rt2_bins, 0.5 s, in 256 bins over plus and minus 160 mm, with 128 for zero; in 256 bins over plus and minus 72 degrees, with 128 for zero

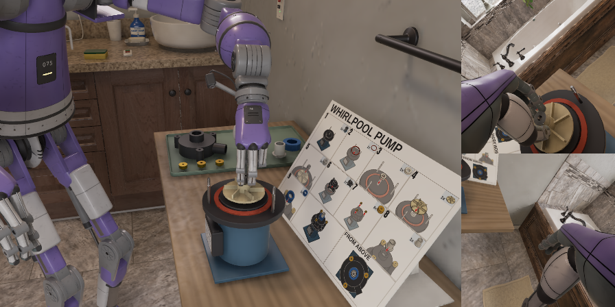R 392 -344 222, 0 0 -100, 100 0 0, 96, tips 15 -12 123, 21 106 124, 4 106 125, -13 107 122. L 577 28 197, -1 1 -100, -57 82 1, 22, tips 17 -29 124, 24 -65 125, 5 -65 125, -10 -43 55. Base. Camera 921 -576 596, -47 76 -45, 85 53 1

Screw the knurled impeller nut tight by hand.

0 128 128 128 128 128 128 0 128 128 128 128 128 128 128 128 128 128 128 128 129 128 128 128 128 211 188 127 129 128 128 126 128 128 127 128 128 129 132 128 128 128
